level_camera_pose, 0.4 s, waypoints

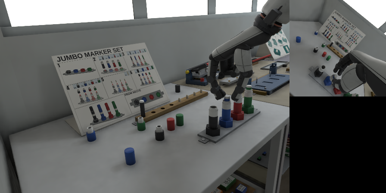R 230 203 561, -1 100 -1, -71 0 71, 23, tips 21 45 177, 34 89 178, 8 89 178, -14 57 93, -30 56 84. Base. Camera 1167, -3 32 95, 100 10 0
R557551390499600499429500571023t500500500i500500500m500500500r500500500l500500500 B500500500

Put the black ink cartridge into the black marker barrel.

R555545391499600499429500570031t500496500i500504500m501504500r500500501
